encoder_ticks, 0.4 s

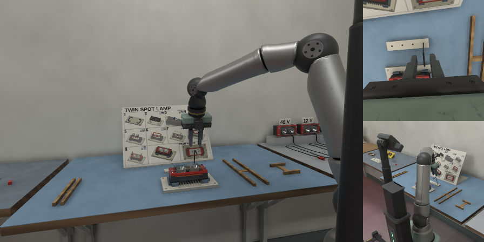R joints -18 13 26 96 -18 62 -132, 459 301 125, 26 0 -97, 2 -100 0, 26. Torso joints 279. Base. Camera -338 483 318, 98 -16 -13, -16 -99 -3
1842,2196,2341,3137,1845,2756,550,26,279,0,0,2048

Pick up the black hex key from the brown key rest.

1841,2218,2336,3161,1830,2713,559,26,279,0,0,2048
